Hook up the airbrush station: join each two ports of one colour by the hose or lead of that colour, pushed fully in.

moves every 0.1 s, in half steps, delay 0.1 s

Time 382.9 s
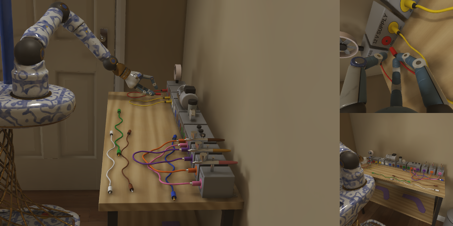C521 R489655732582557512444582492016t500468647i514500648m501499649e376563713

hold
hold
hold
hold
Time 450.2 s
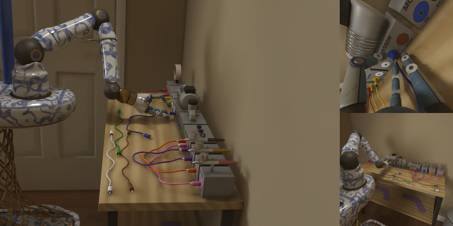C521 R506655663591538517463593493033t500468646i520512657m483507649e425563687

R498498491i510506501
R486480487500502500500i510506501
R474464480500506500500i510506500
R467464470499516504500i510506500
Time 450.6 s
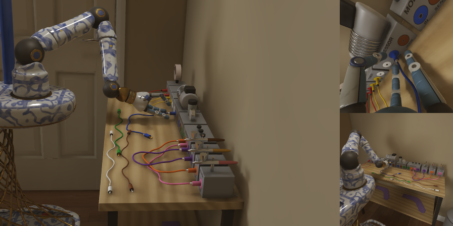C521 R504652661591538516463593494039t500468646i528517658m485507648e424561687

R466476466498526510500i510505499
R468486460498532510500e449458518
R468494456500534510500
R469498454499536512500i507504499
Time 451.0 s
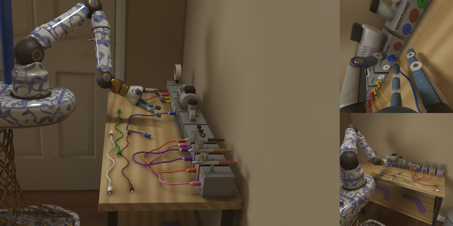C521 R497647654590543498457590501041t500468646i533519658m488507647e417551687

R469500454499536512500
R469500454502534511500
R471502453502534511500
R470504451502536511500
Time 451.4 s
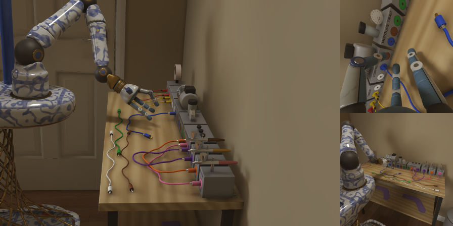C521 R490647645583551477451586514042t500468646i535520658m488507647e411545688

R469504452502536511500
R470508451502536511500
R470512451504536511500
R469518452504536509500
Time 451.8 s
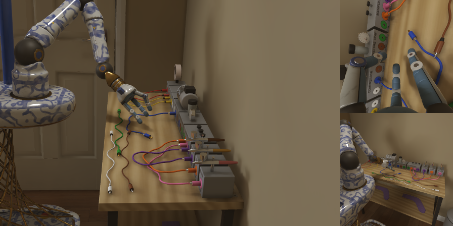C521 R483648635570558458450581530042t500468646i535520658m488507647e406544689

R471520455504532509500
R474518460505526507500
R477516462503518505500
R485512474500510502500
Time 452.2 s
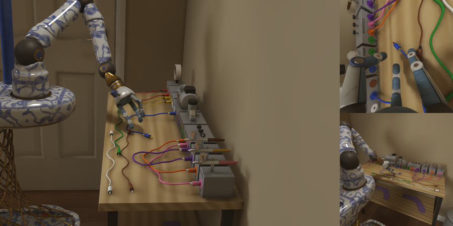C521 R478651628557564448453577543042t500468646i535520658m488507647e406546692

R493508484500504502500
hold
hold
hold
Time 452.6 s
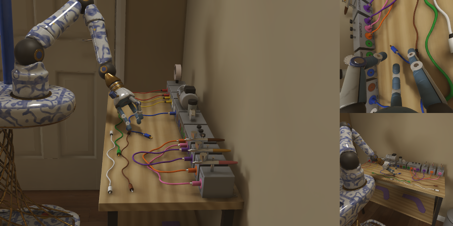C521 R477652626555564446454577545042t500468646i535520658m488507647e407547692

hold
R496504491
R495506493
hold
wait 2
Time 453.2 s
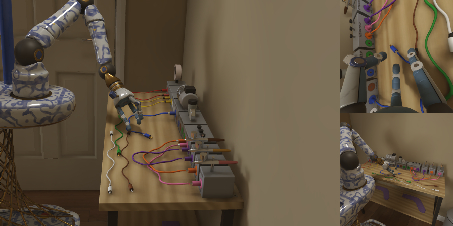C521 R477653626555564446454577545042t500468646i535520658m488507647e407547692

Ri510506499
Ri506503499
hold
Ri503502500
hold
Ri503502499
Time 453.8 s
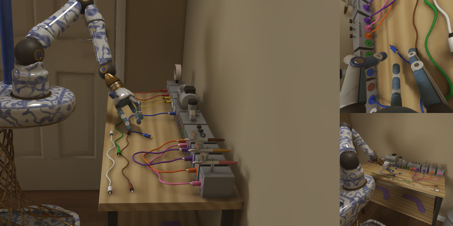C521 R477653626555564446454577545043t500468646i536521658m488507647e407547692

Ri500500499
Ri496498499
Ri491495499
Ri489494498
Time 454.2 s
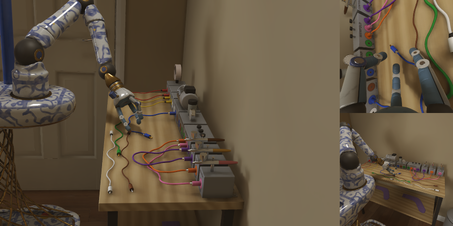C521 R477653626555564446454577545044t500468646i537521657m488507647e407547692

Ri490494498
Ri492495497
Ri510506498m489507500
Ri510506498m490506499
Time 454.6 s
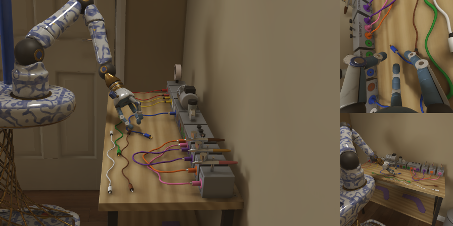C521 R477653626555564446454577545034t500468646i525514655m488507647e407547692

Ri510506497m489507499
Ri503502497m491505500
Ri499499497
Ri495497496
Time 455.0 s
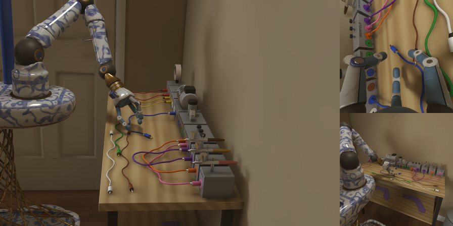C521 R477653626555564446454577545051t500468646i534520651m476514646e407547692

Ri494497496
hold
hold
hold
Ri489493501m511494501
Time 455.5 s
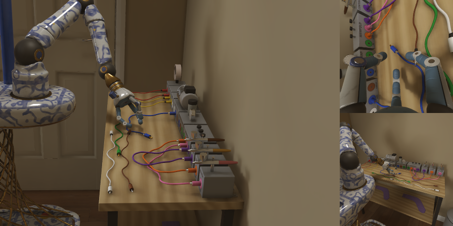C521 R477653626555564446454577545048t500468646i528516647m472516647e407547692

hold
Ri488493500m512493500
Ri491495499m509495499
hold
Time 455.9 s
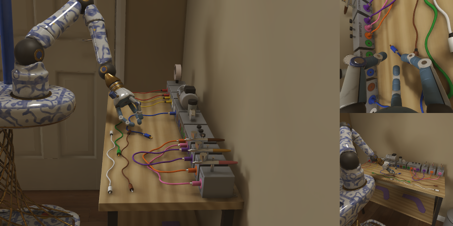C521 R477653626555564446454577545031t500468646i516509648m484509648e407547692

hold
hold
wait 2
R511514478e506530520
R524526466500498500500e530534504
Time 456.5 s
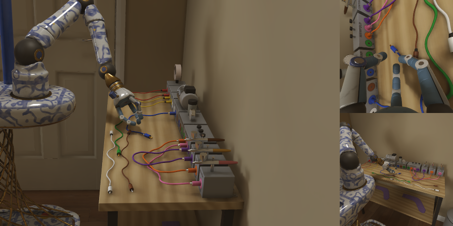C521 R477653626555564446454577545024t500468646i512507647m488507647e407547692

R527538461500496500500
R521538468500496500500
R511532478
R503526486
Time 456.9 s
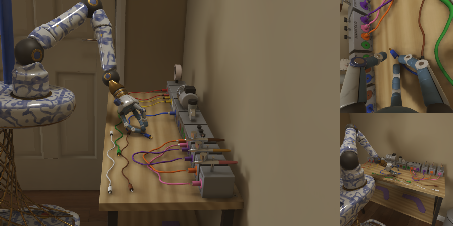C521 R482659621556564447453577544024t500468646i512507647m488507647e418551686

R497516493
hold
Ri500504501m500503501
Ri500506500m499506501
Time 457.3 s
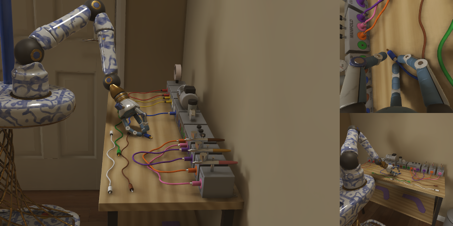C521 R483662620556564448453577543022t500468646i512504646m489505646e420553685

Ri490501498m508500499
Ri486499496m515498496
Ri489499497
Ri491500497m512499496
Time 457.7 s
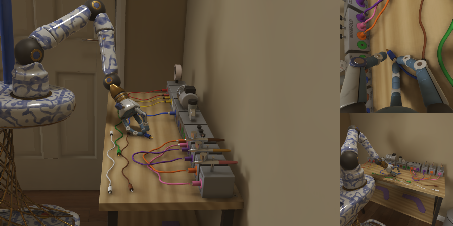C521 R483662620556564448453577544018t500468646i508504646m491504646e420553685

Ri491501497m511499497
Ri492501498m510499497
hold
hold
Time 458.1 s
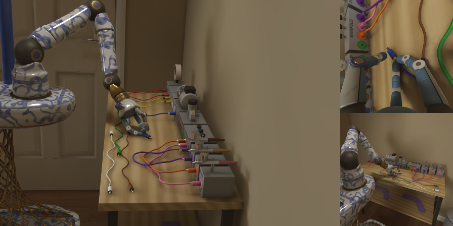C521 R483662620556564448453577544017t500468646i509503647m493503647e420553685

hold
hold
R496486489
R496470489
R496466491
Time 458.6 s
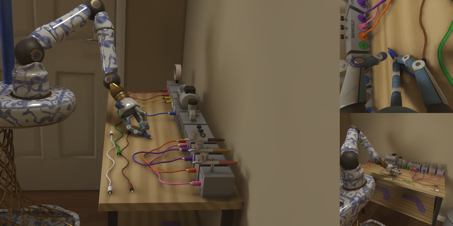C521 R483660620556564448453577544018t500468646i509504648m493504648e420552685

R497472493
R497484493
hold
hold
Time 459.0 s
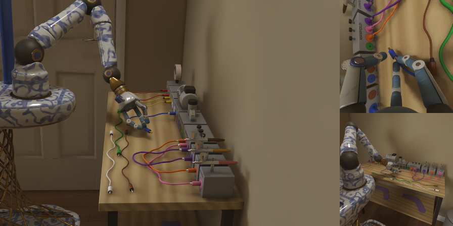C521 R483654620556564448453577544018t500468646i509504648m493504648e416547684

hold
hold
hold
hold
R496502489
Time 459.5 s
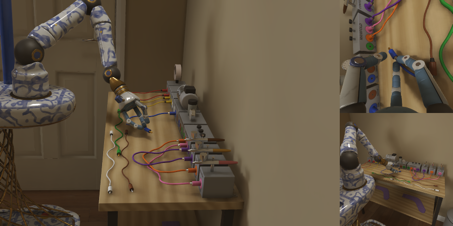C521 R483654620556564448453577544018t500468646i509504648m493504648e416547685

hold
hold
R497504493
R499502494
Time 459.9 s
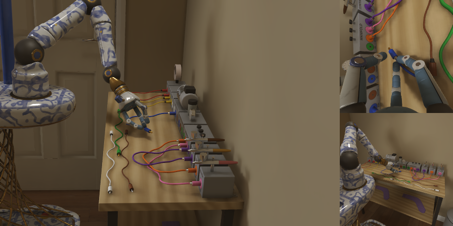C521 R483654620556564448453577544018t500468646i509504648m493504648e416547684

R504488499498496498500
R511476506497488495500
R512474509495478493500e476494517
R512476509493470492500e487490503
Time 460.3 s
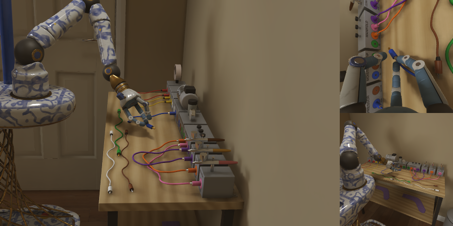C521 R485650622561562450452579539018t500468646i509504648m493504648e414545684

R512480511494466490500e494492499
R511484515496464491500e498496498
R514494519497462493500e504498493
R516502520500462498500
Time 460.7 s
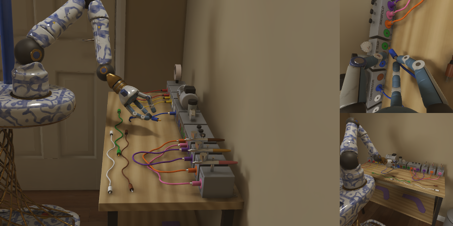C521 R489645627575556465449583523018t500468646i509504648m493504648e415540678

R516512520502462502500
R515516517503464503500
R517520516503464505500
R520522510503462507500
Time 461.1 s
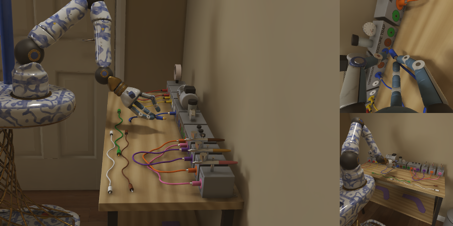C521 R493648632581557487443582509018t500468646i509504648m493504648e421539670

R521524509501462506500
R523524505502466502500
R527522506502476500500
R530520504500488498500
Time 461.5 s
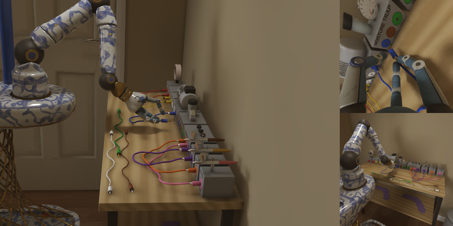C521 R498653635580560508440580494018t500468646i509504648m493504648e428543661

R520510502500496498500
hold
hold
R499502496
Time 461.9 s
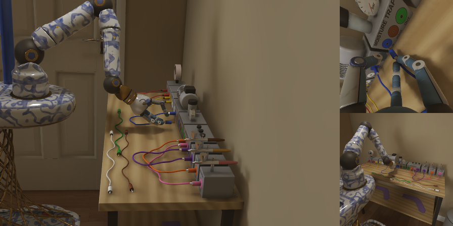C521 R501655637580560511441580492018t500468646i509504648m493504648e431546660

hold
hold
hold
R512500492
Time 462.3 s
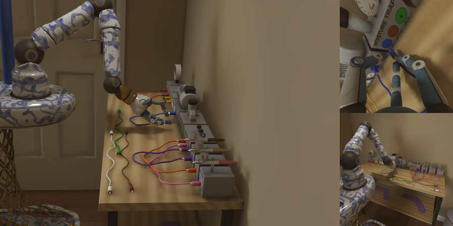C521 R501655637580560511441580492018t500468646i509504648m493504648e431546660

R524500491
R522502494
R511504498
hold
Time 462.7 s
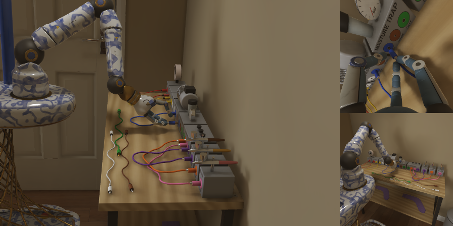C521 R505655636580560511441580492018t500468646i509504648m493504648e432547659

hold
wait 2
R500500498
R502502498
R504506501
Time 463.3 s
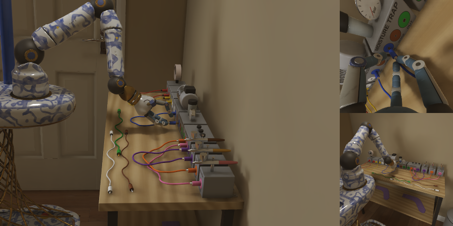C521 R506655636580560511441580492018t500468646i509504648m493504648e432547659

R504508501
R504506501
R506502499500498500500
R507500497
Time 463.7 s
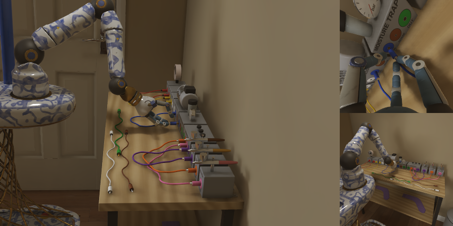C521 R507656637580560511441580492018t500468646i509505648m493504648e433548660

R508498493500496500500
R510498492500494500500
hold
R505500495500498500500
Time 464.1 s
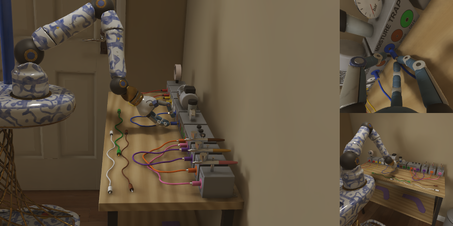C521 R508655637579560513441580490019t500468646i509506648m493506648e433548659

Ri490498496
hold
R505502497501500496500
R509502498504500482500
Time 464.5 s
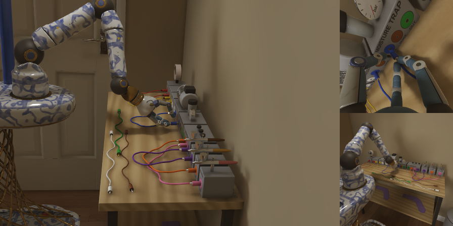C521 R508655636578561513440580490019t500468646i509507648m493506648e433547658

R513500499507500469500
R513504497505500466500i490498496
R515504497505500468500i489498496
R518502500505500478500i489498496m510495495
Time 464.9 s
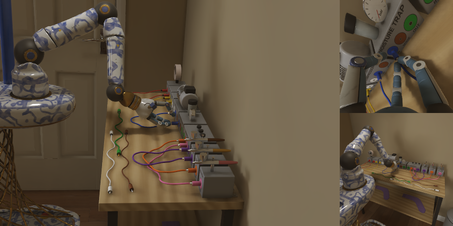C521 R509655636587546515454589492020t500468646i509508648m493507648e437555660

R520502500m512495495
R520500500i489497496m513495495e497504514
Ri488498496m514496495
Rm515496495
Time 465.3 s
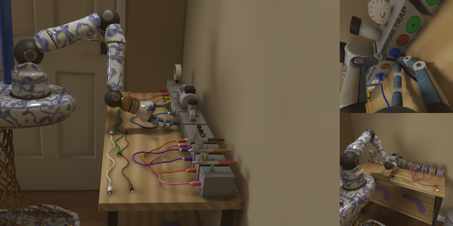C521 R510655637591539515462592494021t500468646i509509649m493509649e439559660

hold
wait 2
R519502498
R525502499
R527502500
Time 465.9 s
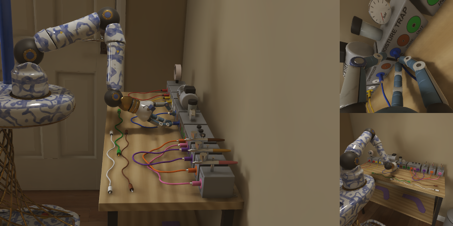C521 R510655637591539515462592494022t500468646i509510650m494510649e439559659

R531502500
R535504499499498496500
R537504500
R531506500
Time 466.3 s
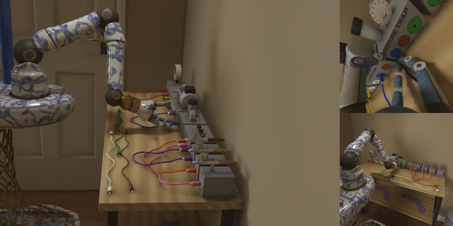C521 R511654637591539515462592494024t500468646i510511650m493510650e439558659

Rm514497494
hold
hold
R515504499
R504504499
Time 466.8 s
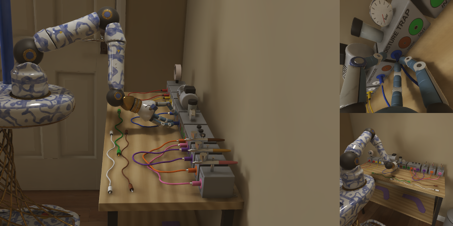C521 R512654637591539515461592493023t500468646i509511649m491509650e439559659

R498506498
R492504498
Ri487497495
Rm513499495
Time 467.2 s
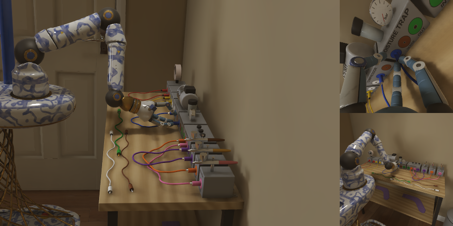C521 R511654637591538516463593493022t500468646i510510650m492507650e439559660

R497502497m512499495
Ri486498494
Ri505499498m496501499
Ri513500499m487501500
R497502495i514499499m487500500
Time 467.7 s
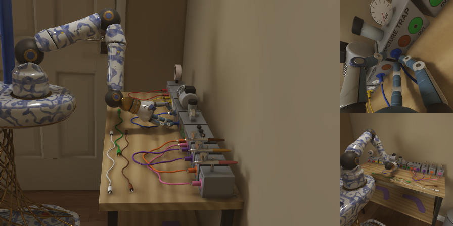C521 R511654637591537516463593493022t500468646i511509650m492506650e439559660

Ri504499497m490502499
Ri494499498m503501497
Ri491499498m507500497
hold
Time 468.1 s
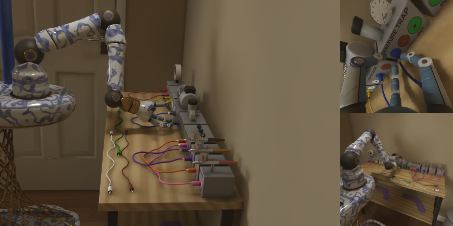C521 R511655637591538516463593493032t500468646i519507647m482507648e439560660

Ri496500500
hold
hold
hold
R484480490500498500500
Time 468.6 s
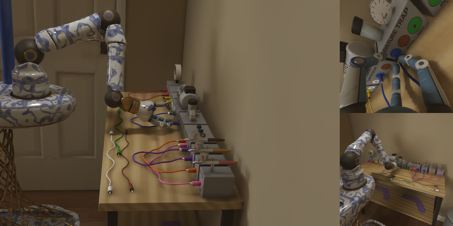C521 R511655637591538516463593493024t500468646i512507647m488507647e439559660

R471462483500492502500
R468466479499480504500
R473482476499468504500
R473490472499462506500
